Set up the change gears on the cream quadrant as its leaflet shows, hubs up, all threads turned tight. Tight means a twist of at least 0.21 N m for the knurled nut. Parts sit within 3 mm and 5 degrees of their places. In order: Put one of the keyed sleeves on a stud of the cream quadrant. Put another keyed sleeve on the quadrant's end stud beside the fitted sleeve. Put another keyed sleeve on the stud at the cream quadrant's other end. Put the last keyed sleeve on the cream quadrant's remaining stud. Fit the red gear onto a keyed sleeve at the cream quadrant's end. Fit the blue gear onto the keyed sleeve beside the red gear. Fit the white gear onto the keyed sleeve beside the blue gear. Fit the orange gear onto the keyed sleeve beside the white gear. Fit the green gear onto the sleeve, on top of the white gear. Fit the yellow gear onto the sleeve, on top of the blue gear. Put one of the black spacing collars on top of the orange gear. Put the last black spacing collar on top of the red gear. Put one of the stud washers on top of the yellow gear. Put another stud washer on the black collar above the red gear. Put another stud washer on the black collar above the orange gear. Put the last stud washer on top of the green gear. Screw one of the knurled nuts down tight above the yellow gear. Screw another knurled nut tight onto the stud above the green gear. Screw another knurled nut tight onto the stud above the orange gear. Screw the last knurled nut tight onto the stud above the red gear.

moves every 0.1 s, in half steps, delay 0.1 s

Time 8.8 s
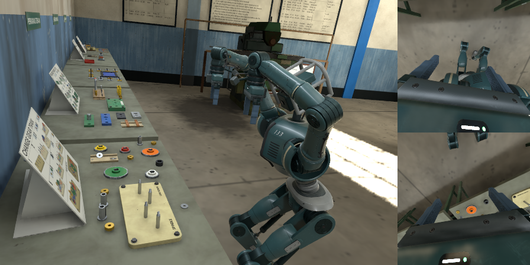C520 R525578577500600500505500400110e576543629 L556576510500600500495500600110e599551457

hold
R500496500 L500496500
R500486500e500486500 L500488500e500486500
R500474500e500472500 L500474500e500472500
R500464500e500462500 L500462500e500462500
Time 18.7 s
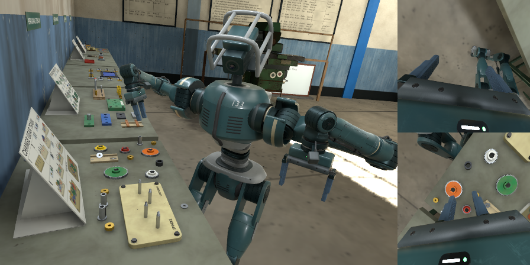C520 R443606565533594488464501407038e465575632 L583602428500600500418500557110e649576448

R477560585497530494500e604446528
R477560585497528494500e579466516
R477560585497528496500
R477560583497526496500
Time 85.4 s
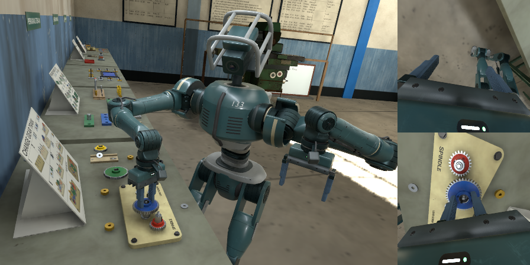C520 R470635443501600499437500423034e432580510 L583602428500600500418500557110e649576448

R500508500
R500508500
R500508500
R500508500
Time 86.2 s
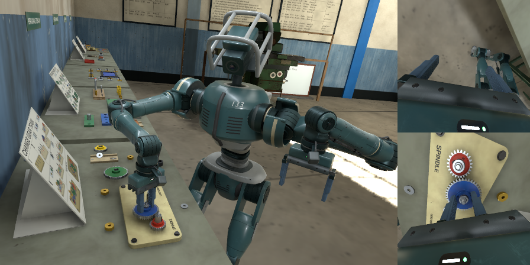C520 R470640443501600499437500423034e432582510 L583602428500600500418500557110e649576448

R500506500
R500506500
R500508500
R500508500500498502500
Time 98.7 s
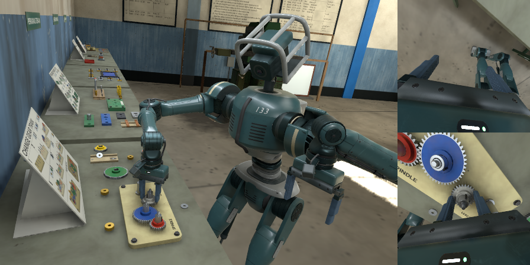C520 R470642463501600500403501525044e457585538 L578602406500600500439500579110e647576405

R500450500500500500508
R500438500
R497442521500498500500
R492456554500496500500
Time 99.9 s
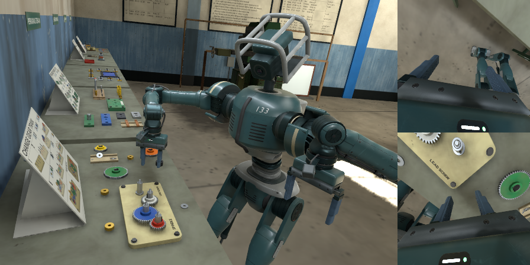C520 R464631506501600499401501512052e457578582 L578602406500600500439500579110e647576405

R486512600502490500500
R485512598500490500500
R487512597500490500500
R487512597502492500500
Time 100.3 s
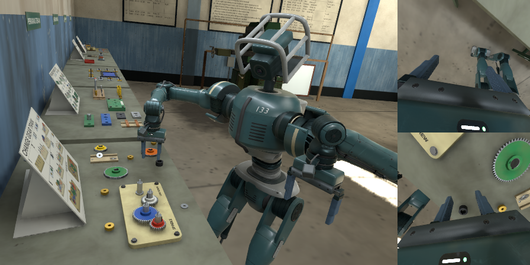C520 R461633525500600499400500505052e465577599 L578602406500600500439500579110e647576405

R486512602502492500500
R485512598500490500500
R486512600500490500500
R485512598502492500500
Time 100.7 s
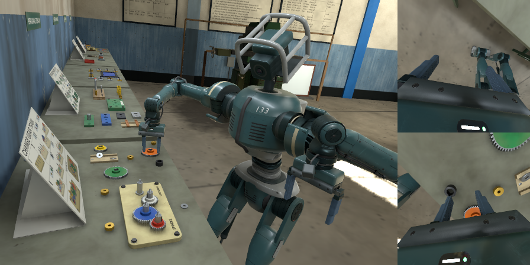C520 R457636550500600499400500497052e485571621 L578602406500600500439500579110e647576405

R487512595502494500500e572484547
R486512591500494500500e569488538
R490508575e552490524
R493506556
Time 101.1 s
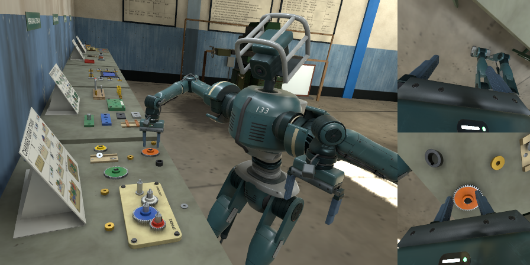C520 R454639570500600499400500493052e499568629 L578602406500600500439500579110e647576405

R495504531
R498502512
hold
R500500500
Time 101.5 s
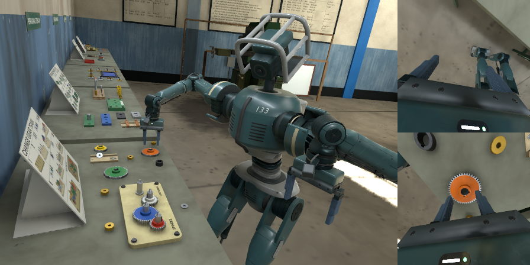C520 R454639574500600499400500493052e502567630 L578602406500600500439500579110e647576405

hold
R498512500
R496532501
R496542501500498500500
R498538500
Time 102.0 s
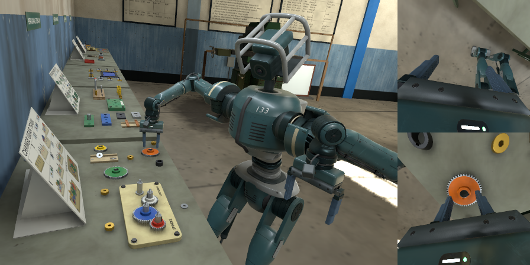C520 R453645574501600499400500492052e500567629 L578602406500600500439500579110e647576405

R500526500500500500469
hold
hold
hold
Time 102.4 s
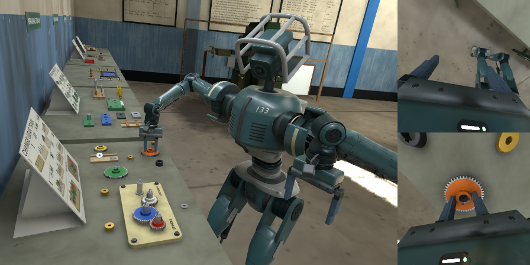C520 R453649574501600500400501492034e499567629 L578602406500600500439500579110e647576405

hold
hold
R500488498500502502500
R500466498500504502500
R502448477500512500500
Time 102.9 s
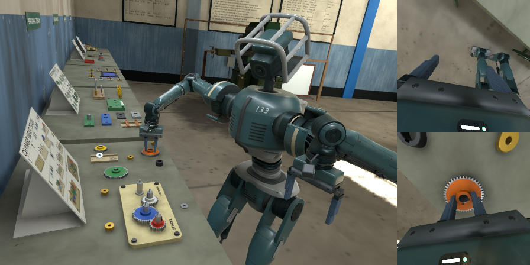C520 R453647574500600500400500493034e500567629 L578602406500600500439500579110e647576405

R507444442500526500500
R510456413500534500500
R512470401500540500500
R514476395500544500500
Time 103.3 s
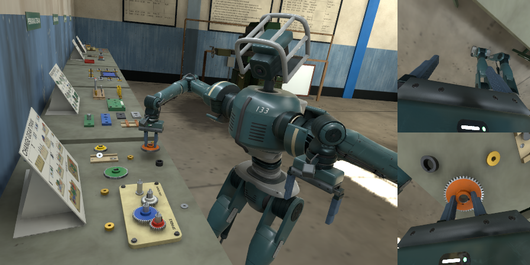C520 R455637560500600500401500514034e490570624 L578602406500600500439500579110e647576405

R513478393500548500500
R511480393500548500500
R511480393498548500500
R513478393498550500500e427512410
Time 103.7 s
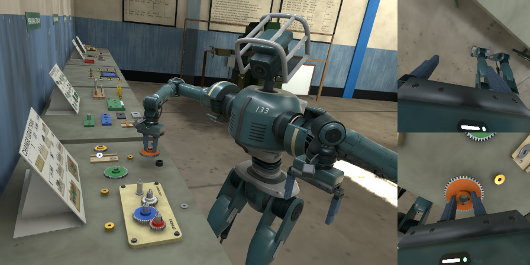C520 R457633539500600500410500543034e476574613 L578602406500600500439500579110e647576405

R513478393500550500500e432502404
R511478393500546500500
R513478393498544500500
R514478397498538500500
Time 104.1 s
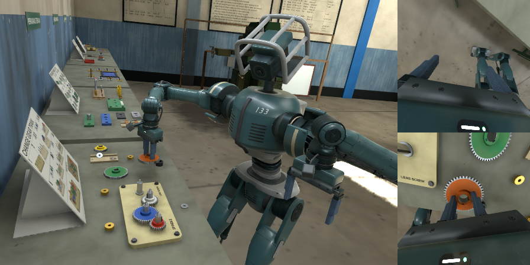C520 R460629515501600500432500573034e460576591 L578602406500600500439500579110e647577405

R512480401500532500500
R511482415500522500500
R506486438
R505490465
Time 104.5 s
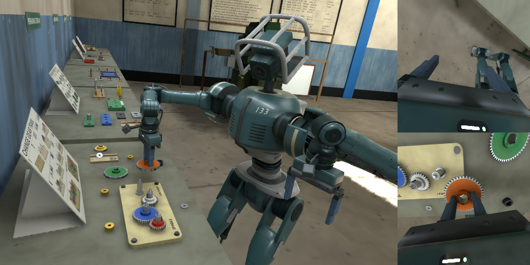C520 R463625492501600500452500588034e453576566 L578602405500600500439500579110e647576405

R502494488
hold
hold
hold
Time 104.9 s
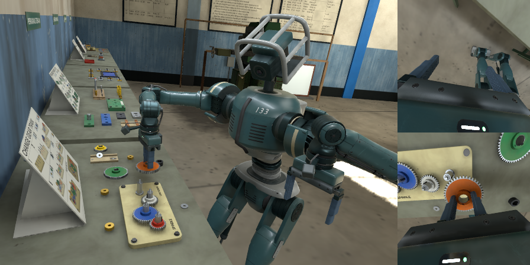C520 R464624489501600500452501588034e453576564 L578602406500600500439500579110e647577405

R495500483
R486502466500500502500
R483504454
R482506452498498502500
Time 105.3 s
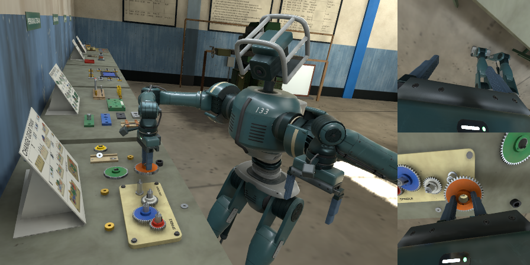C520 R462625485500600500452500587034e453576558 L578602406500600500439500579110e647577405

R486514462
R490524473
R494524487
R499518496
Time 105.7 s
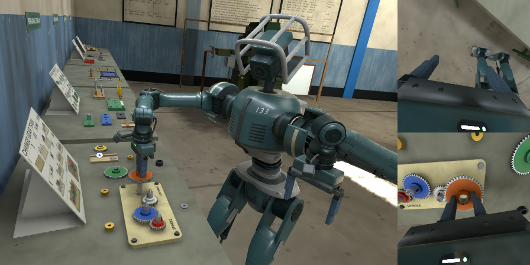C520 R459629477500600499451500587034e453578553 L578602406500600500439500579110e647577405

R500510500
hold
hold
hold
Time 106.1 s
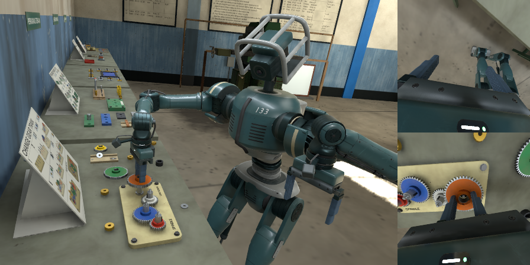C520 R459632477499600499451500587034e453579553 L578602406500600500439500579110e647577405

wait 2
R502500500
R502506500
R502508500
R500508500500498498500
R500508500
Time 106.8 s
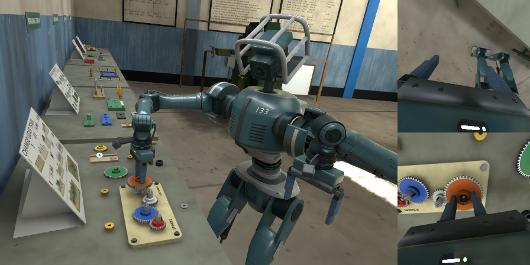C520 R459634477499600499451500587034e453580553 L578602406500600500439500579110e647577405

R500508500
R500508500
R502508500
R502508500500498502500
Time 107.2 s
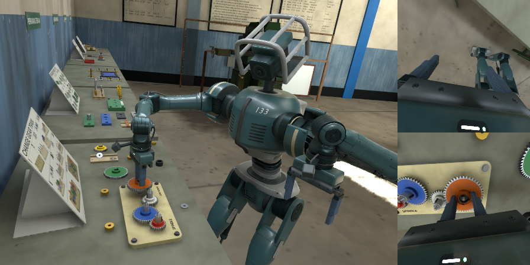C520 R459636477500600499450501587034e453581553 L578602406500600500439500579110e647577405

R500508500
R500506500
R500506502
R500508500
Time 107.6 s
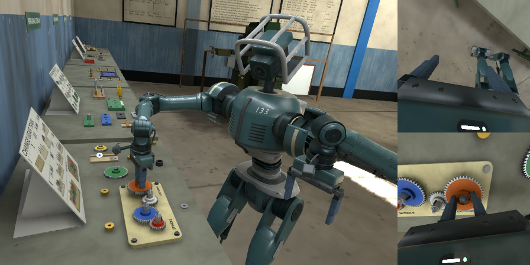C520 R459638477500600499449500586034e454582553 L578602406500600500439500579110e647577405

R500508500
R500508500
R500508500
R500508500
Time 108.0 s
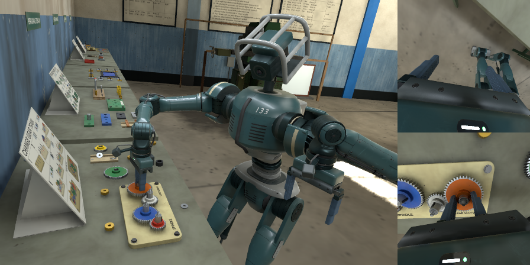C520 R459641477500600499449500586034e454583553 L578602406500600500439500579110e647577405

R500506500
R500502500
hold
hold
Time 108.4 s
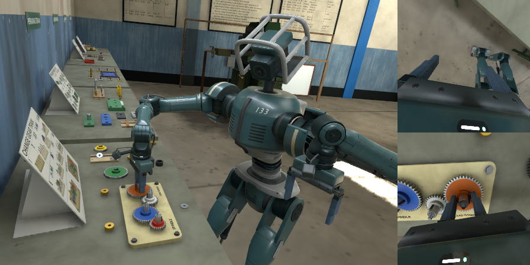C520 R459643477500600499449500586034e454584553 L578602406500600500439500579110e647577405

R502500500500500500511
hold
hold
hold
R500490502
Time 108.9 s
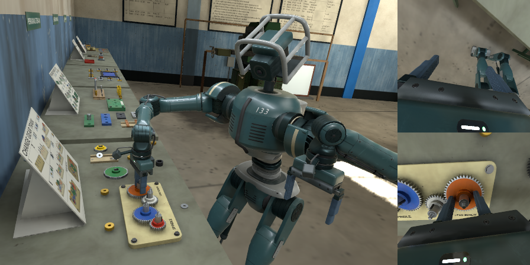C520 R459643477500600499449501586045e454584553 L578602406500600500439500579110e647577405

R500472502
R498454500
R500442500
R490442512500500498508
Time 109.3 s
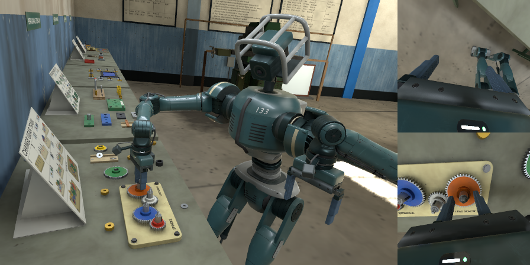C520 R459635477500600499449500586045e453580553 L578602406500600500439500579110e647577405

R471452535500498498500
R454468556500496500500
R444488568e502488562
R439504573502496500500e505490570
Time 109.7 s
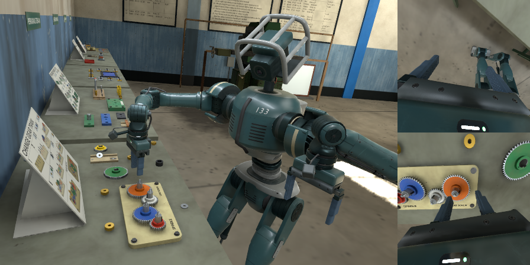C520 R452626486500600499448501585053e453577564 L578602406500600500439500579110e647576405

R439512575502496500500
R439518575500496500500
R439524575500496500500
R444534568
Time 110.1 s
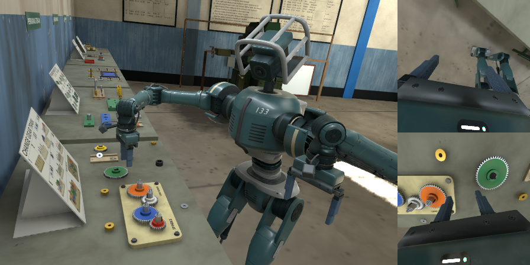C520 R438629502500600499445501584053e456577578 L578602406500600500439500579110e647577405

R451542561500498500500
R459540549
R471530535500498502500
R485518521
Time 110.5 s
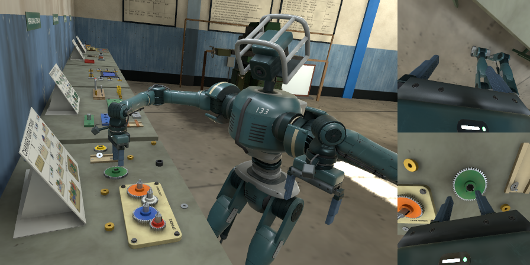C520 R428638514500600499444501583053e458579585 L578602406500600500439500579110e647577405

R495508507
hold
hold
R500520498
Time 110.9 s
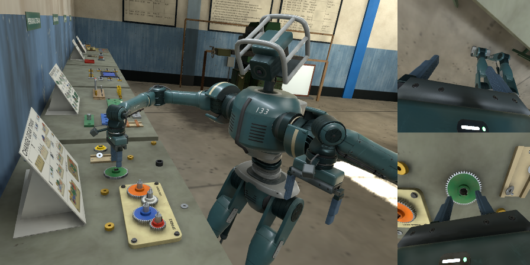C520 R426639516500600499444501583053e458580585 L578602406500600500439500579110e647577405

R500540498
R500542498502500498500
R500534498502500498469
R500518500500500500500
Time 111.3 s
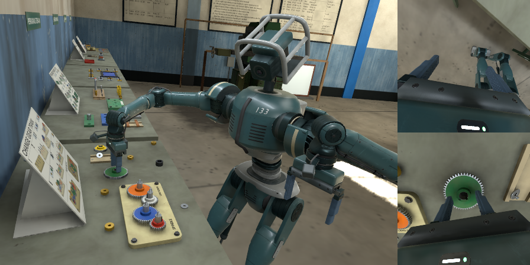C520 R426646516500600500444500583053e458582584 L578602406500600500439500579110e647577405

hold
R500500500
hold
hold
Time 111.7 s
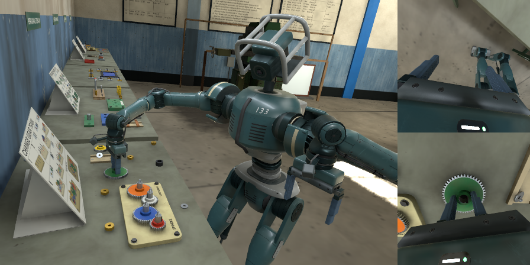C520 R426648516500600500444500583034e458583584 L578602406500600500439500579110e647577405

R500496500
R500482500500494500500
R502464498500486500500
R508450487498466500500
R517448477500446500500
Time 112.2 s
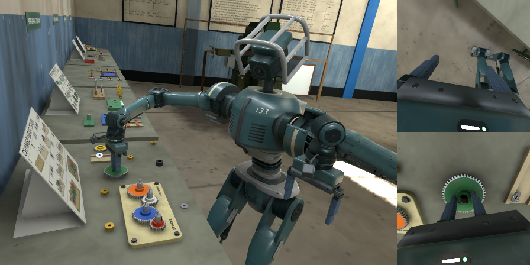C520 R427644515500600500437500577033e458581584 L578602406500600500439500579110e647577405

R521454468500436500500e494478485
R525464466500434500500
R527472463500434500500
R527476463500434500500
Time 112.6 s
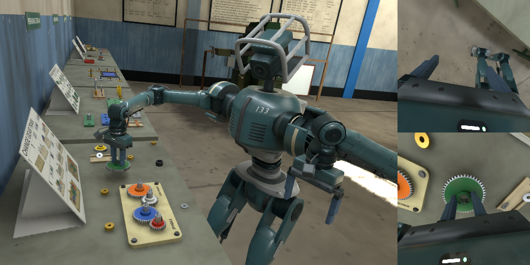C520 R432635509500600500408500539033e456578579 L578602406500600500439500579110e647576405

R527476463500432500500
R525476466500432500500
R525478464498434500500
R525478466500434500500
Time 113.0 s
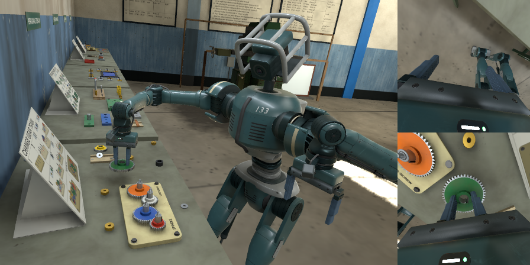C520 R437631501500600500401500487033e455577574 L578602406500600500439500579110e647576405

R525478468500434500500
R525480466500432500500
R525480464500432500500
R525482464500434500500
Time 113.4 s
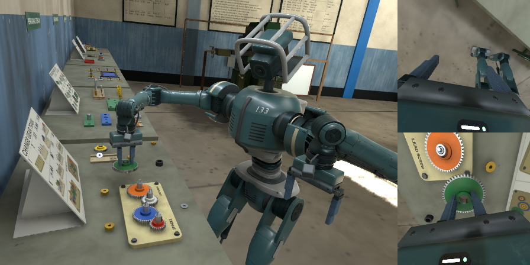C520 R443627493500600500420500440033e453576567 L578602406500600500439500579110e647576405

R526484461500434500500
R528486461500434500500e497488468
R532490458498432500500
R532494456500434500500
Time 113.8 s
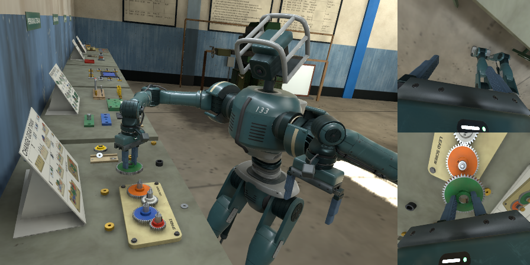C520 R449625485499600500460500408033e453574559 L578602406500600500439500579110e647577405

R533498454500436500500
R533502454500444500500
R528504461500466500500
R524504470
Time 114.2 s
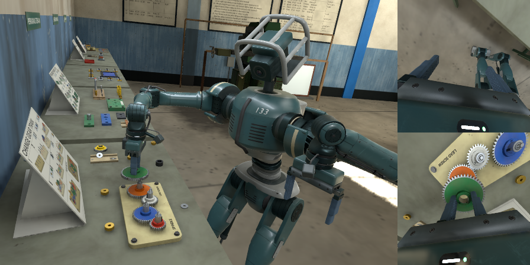C520 R455625476499600500500500400033e453575552 L578602406500600500439500579110e647577405

R514502484
hold
hold
hold
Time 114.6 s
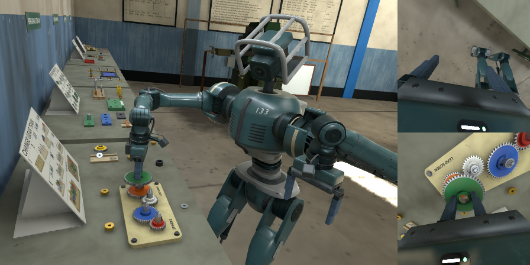C520 R458626471499600500505500400033e454575547 L578602406500600500439500579110e647577405

hold
R515496490
R531498479
R542498471
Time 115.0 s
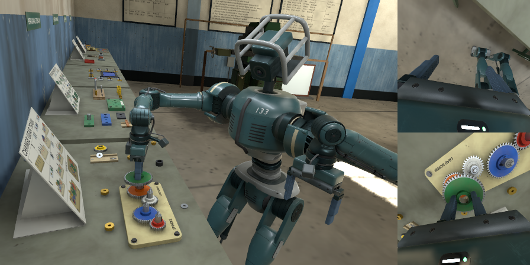C520 R460626470500600500505500400033e454575545 L578602406500600500439500579110e647577405

R544500469498500498500
R540506471
R529514479
R516518487
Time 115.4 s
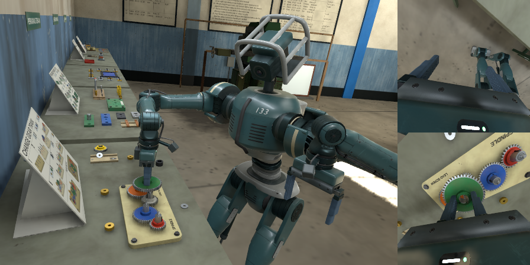C520 R469628464500600499505499400033e455577538 L578602406500600500439500579110e647577405

R505518495
hold
R500500502
hold
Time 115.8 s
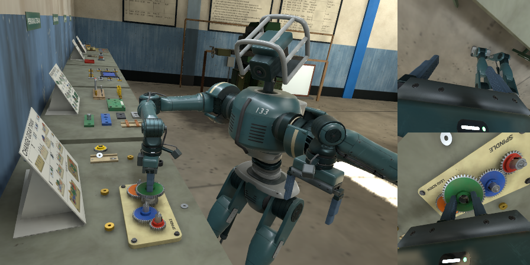C520 R470632463500600499505499400033e456578538 L578602406500600500439500579110e647577405

hold
hold
R500500500
R500504500502498502500
R500506500
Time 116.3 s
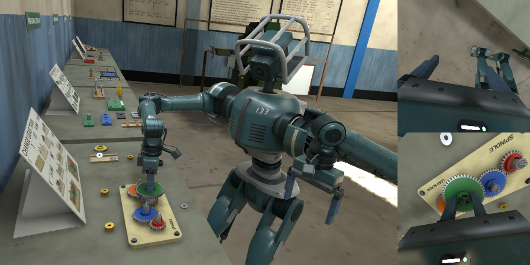C520 R470632463500600499505499400033e456578538 L578602406500600500439500579110e647577405

R502504498
R500506500
R500506500
R500506500
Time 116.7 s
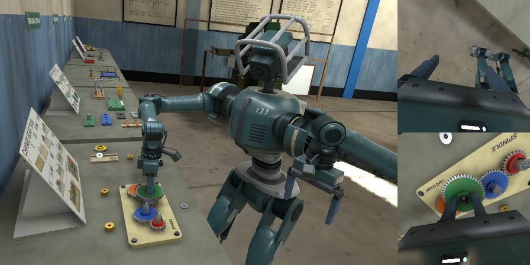C520 R470634463500600500506500400033e456579537 L578602406500600500439500579110e647577405

R500506500
R500506500
R500506500
R500504500
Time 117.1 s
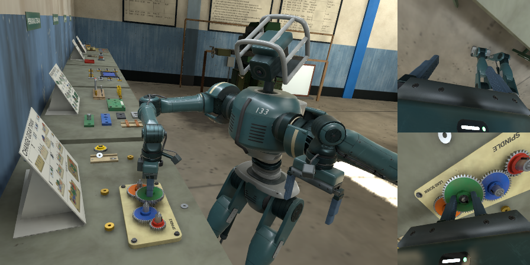C520 R470637463500600500506500400033e456581537 L578602406500600500439500579110e647577405

R500504500
R500502500
hold
hold
R500502500500500500511
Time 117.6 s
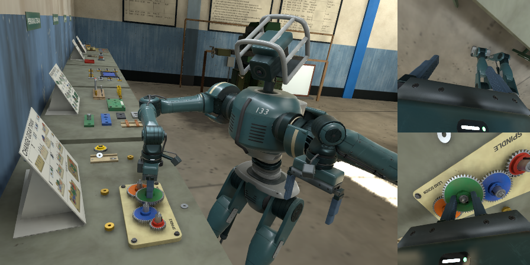C520 R470638463500600500506500400033e456581537 L578602406500600500439500579110e647577405

hold
hold
hold
R502490502
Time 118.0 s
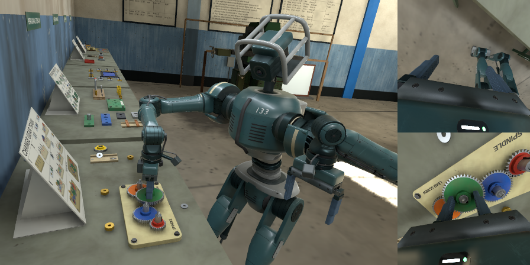C520 R470638463500600500506500400044e456581537 L578602406500600500439500579110e647577405

R502470500
R490454512500502500508
R475448534
R459456559500504500500
